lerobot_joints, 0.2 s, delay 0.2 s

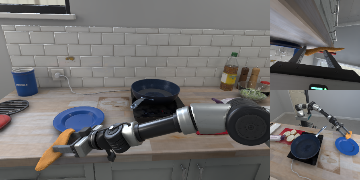R joints -63 69 12 49 -111 12 103, 408 837 22, 47 78 -41, -86 51 -2, 78. Torso joints 144. Camera -166 616 487, 92 -8 -39, -8 -100 2
{"j1.pos": -62.6, "j2.pos": 69.2, "j3.pos": 11.9, "j4.pos": 48.5, "j5.pos": -111.0, "j6.pos": 12.4, "j7.pos": 103.3, "grip.pos": 61, "t1.pos": 143.8}

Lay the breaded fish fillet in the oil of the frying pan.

{"j1.pos": -62.7, "j2.pos": 68.5, "j3.pos": 11.8, "j4.pos": 49.5, "j5.pos": -108.5, "j6.pos": 12.4, "j7.pos": 102.0, "grip.pos": 61, "t1.pos": 143.7}
